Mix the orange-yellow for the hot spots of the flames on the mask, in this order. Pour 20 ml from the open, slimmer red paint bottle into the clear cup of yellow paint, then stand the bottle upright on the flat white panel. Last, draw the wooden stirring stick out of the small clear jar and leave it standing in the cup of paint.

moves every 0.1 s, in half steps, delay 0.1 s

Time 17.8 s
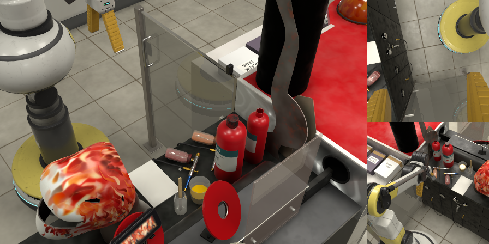C546 R442684511500600500437500578111e368562562

hold
R500504500
R500514500e500514500
R500530500e498532500
R500542500e500544500
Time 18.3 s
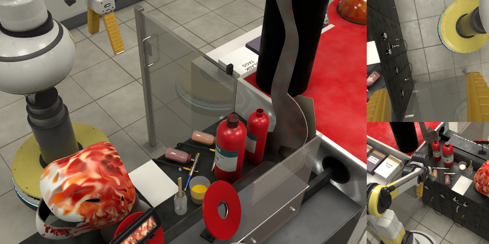C546 R442688511500600500437500578111e369565562

R500552500e506544497
R500552500e507542495
R500542500e502540500
R500540500e498542500
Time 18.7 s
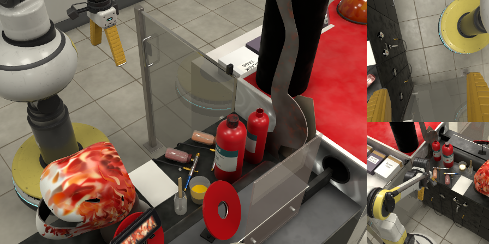C546 R442698511500600500437500578111e370574561

R500542500e500542500
R500542500e500542500
R500540500e500542500
R500540500e498542500
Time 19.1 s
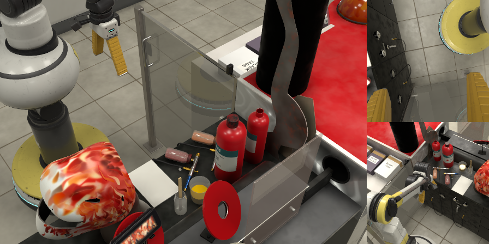C546 R442707511500600500437500578111e370583561

R500542500e500542500
R500538500e498542502
R500530500e491542507
R500516500e491528505
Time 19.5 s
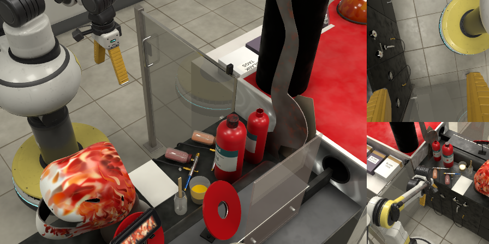C546 R442715511500600500437500578111e369592562

hold
hold
hold
R500502500
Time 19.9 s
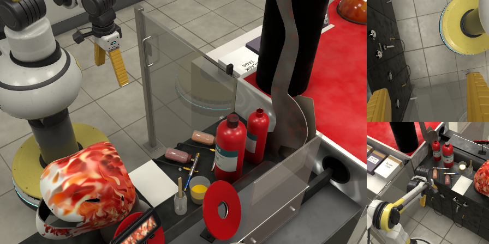C546 R442716511500600500437500578111e368593562

R500502500500500500462
R510502497499504496500
R525502493499510492500
R541504489498516486500
R554504483497520480500
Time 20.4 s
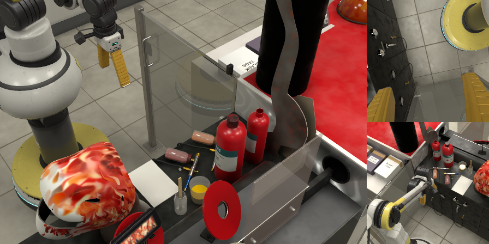C546 R447716510505600499443504582077e370594561

R562504480495524476500
R566504479495526474500
R570504479497528474500
R570504477497528474500
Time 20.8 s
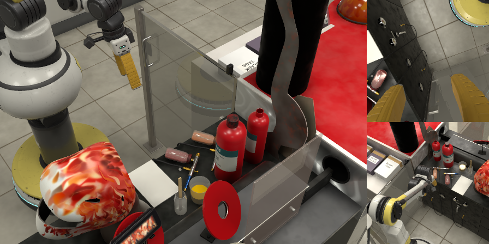C546 R461717506521597494461514591073e374594558

R570506477497528474500
R570504479494528473500
R570504479494528473500
R568504479495526474500
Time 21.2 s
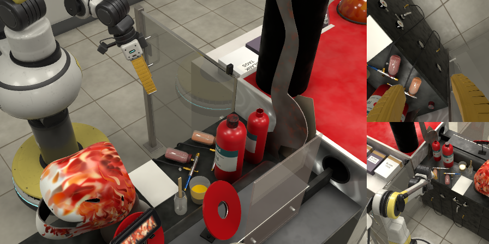C546 R476718501536592485484523596073e381595555

R568504477497526474500
R568504477497528474500
R566502477495528474500
R572502478494528473500
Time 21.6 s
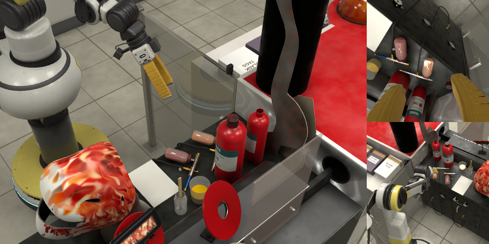C546 R490719496548584473508526596073e389598551

R570504479495526474500
R568504479497526474500
R566504479497526474500
R568504477495528474500
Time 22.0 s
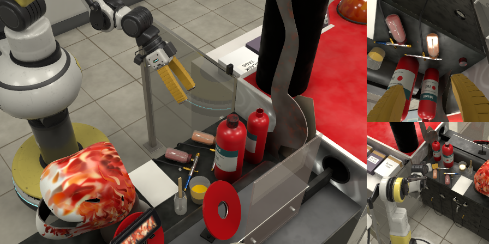C546 R505720491556573461532525591073e401602548

R568504477495528474500
R566502479495526474500
R566502479495528474500
R566504479497528476500
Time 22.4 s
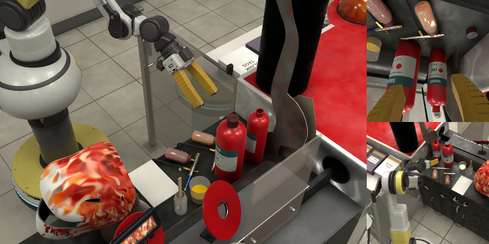C546 R517721486559562448551521583073e410607546

R568504477497528474500
R566504477495526474500
R564504479495526476500
R558504480495524478500
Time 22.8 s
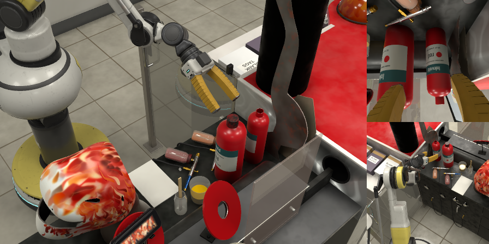C546 R533722481556549433572511569073e426619546

R550502483495522480500
R545502486498518482500
R539502487498516486500
R533502488496514488500
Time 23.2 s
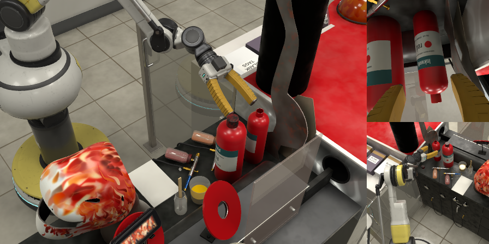C546 R543722477552540424582502557073e435628546

R521502493497508492500
hold
R500500500500500498500
hold
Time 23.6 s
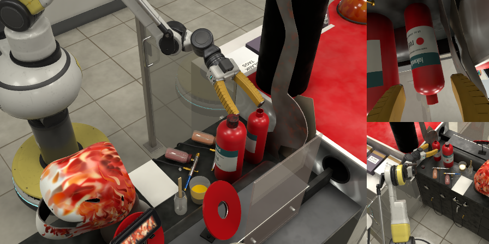C546 R546722476550537422584500554073e437631546

hold
R505512493
R510532485
R517550474
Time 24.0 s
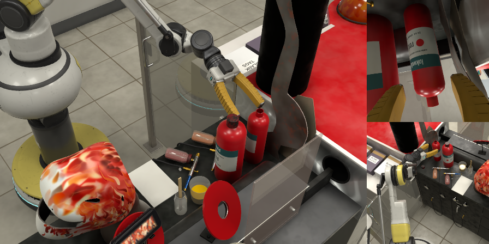C546 R547724476550537422584500554073e438631546

R520560469
R520562469
R518556471
R517550474
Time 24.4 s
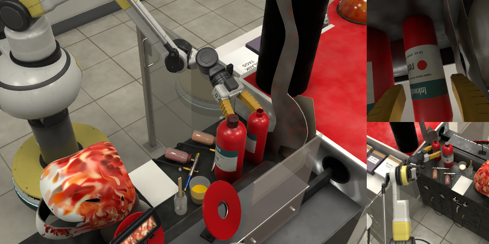C546 R551738468550537422584500554073e445645541

R513542478
R512536482
R510530485
R507518491
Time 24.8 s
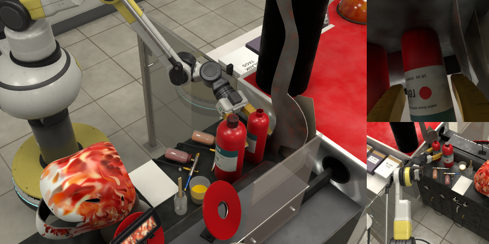C546 R554746464550537422584500554073e448653538

R501506496
hold
R500500500500500500460
R500500502500500500460
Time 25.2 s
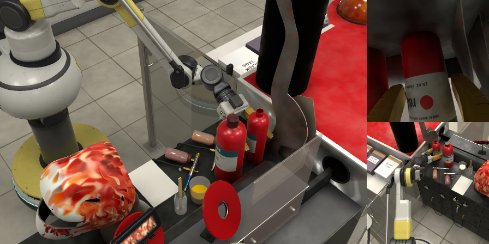C546 R554747464550537422584500554073e448654538

R500500500500500500460
R500500500500500500460
R500500500500500500460
R500500500500500500490
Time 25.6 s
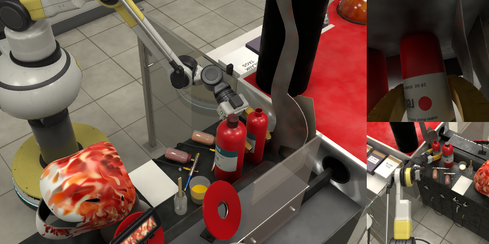C546 R554747464550537422584500554054e448654538

R500500500500500500490
R500500500500500500490
hold
hold
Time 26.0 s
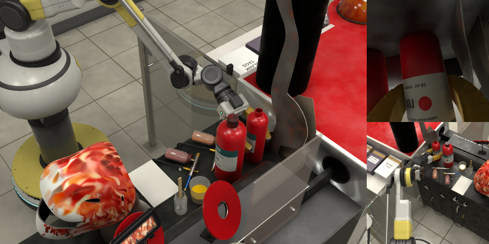C546 R554747464550537422584500554054e448654538

hold
hold
R495478507500500502500
R490458515501498506500
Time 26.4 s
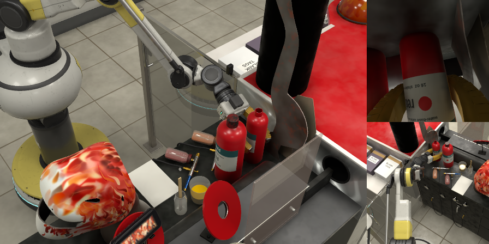C546 R554746464550538422584501554054e448653538

R477450539502496514500
R463456555503494522500
R439462557504494528500
R419468541504498530500
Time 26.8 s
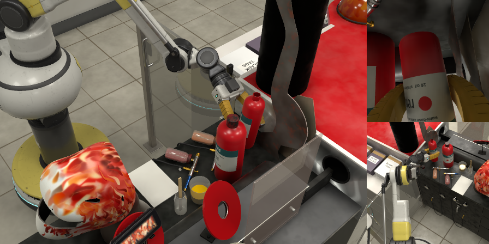C546 R546737474547546425581511557054e441638543

R406470519504502530500
R405472496505506526500
R400474479505508524500
R401478471503510522500
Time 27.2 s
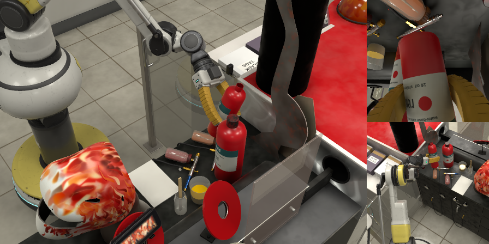C546 R529732475537556426579523557054e434627545

R404486460503512524500
R407496450505512526500
R411506439506512527500
R421514436506514527500
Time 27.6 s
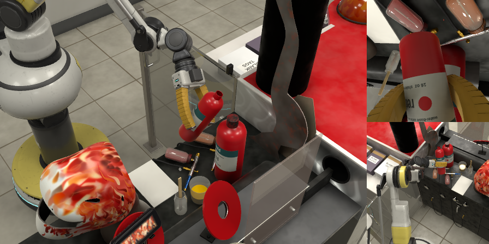C546 R506730465519564426577536552054e424618541

R426522429506516529500
R432528426506514529500
R440530429506512527500
R451528436505512524500
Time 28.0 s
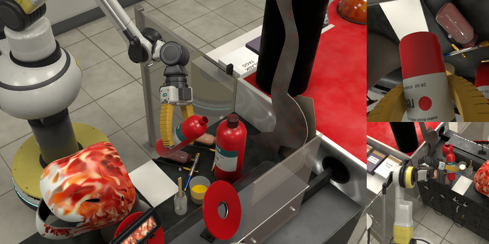C546 R492736450498569428573550546054e424622533

R458528441505512522500
R465526448505510520500
R472522457502506516500
R475516465502506514500
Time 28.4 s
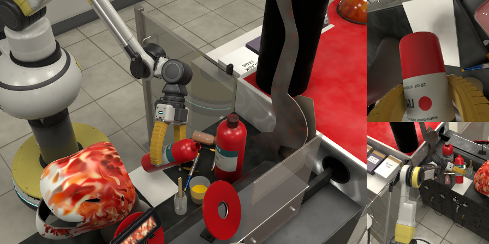C546 R484742439484570431569558543054e427629526

R485510480
hold
hold
hold
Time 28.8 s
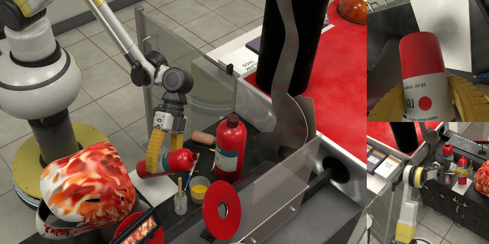C546 R482743436480570431567560542054e428631524

R493508505506500511500
R485516506509500525500
R485520506512500531500
R485518506512500531500
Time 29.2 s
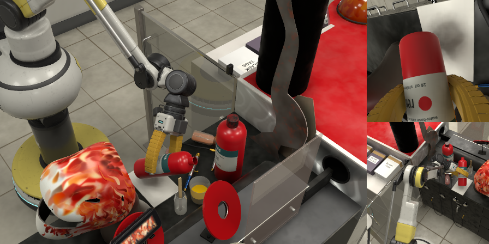C546 R480746437470570435558567546054e430635523

R487514506512502527500
R489510506510502527500
R490504503509500523500
R492498503509500521500
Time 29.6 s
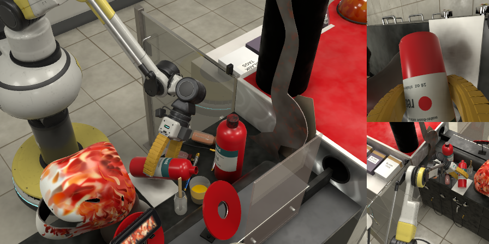C546 R477749438457568441545573552054e434641521

R494494503506500517500
R498492502504500516500
R498490502504500514500
R498492502506500511500
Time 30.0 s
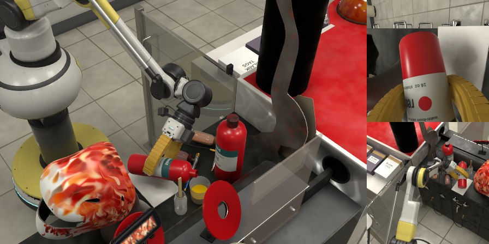C546 R476747439449565444536576555054e436645521

R498492502503500510500
R498494500503500508500
R500496500503500506500
R500496500501500504500
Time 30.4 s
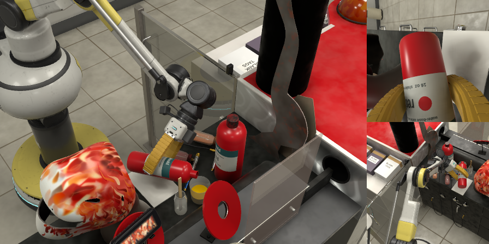C546 R476746439445563446531576557054e436646520

R500496500501500504500
hold
hold
hold
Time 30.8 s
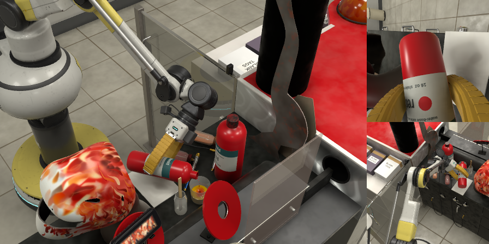C546 R476746439444562446530576557054e437647520

R500498502
hold
hold
R500498500
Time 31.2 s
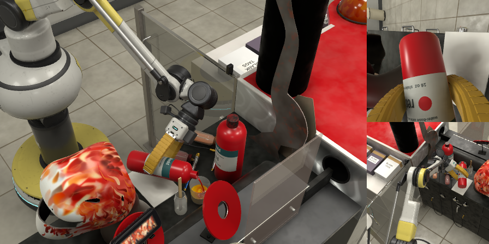C546 R476746439444562446530576557054e437647520

hold
hold
hold
hold
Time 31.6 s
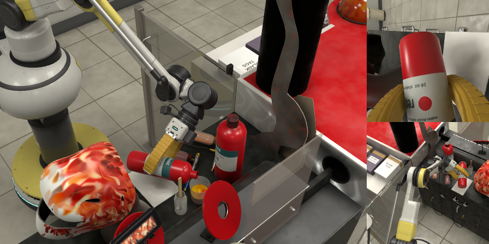C546 R476746439444562446530576557054e437647520

hold
hold
hold
hold
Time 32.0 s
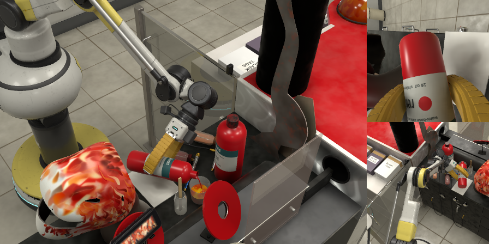C546 R476746439444562446530576557054e437647520

hold
hold
hold
hold
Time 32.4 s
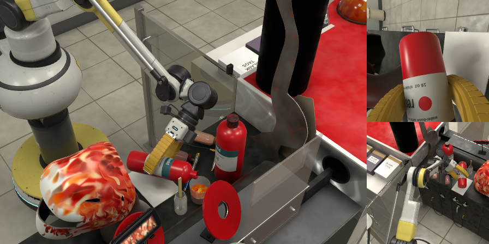C546 R476746439444562446530576557054e437647520

hold
hold
hold
hold
